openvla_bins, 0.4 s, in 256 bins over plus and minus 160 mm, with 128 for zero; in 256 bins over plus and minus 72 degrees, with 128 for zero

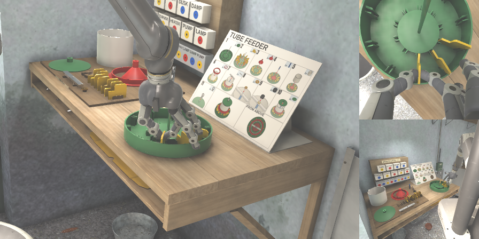R -45 37 1235, 2 79 61, 99 8 -14, 0, tips 0 -12 175, 30 95 177, 0 10 178, -30 95 177. Camera 1433, 10 -91 -40

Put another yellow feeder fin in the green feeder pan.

129 122 126 128 128 128 11 128 118 131 128 128 128 128 142 133 128 128 128
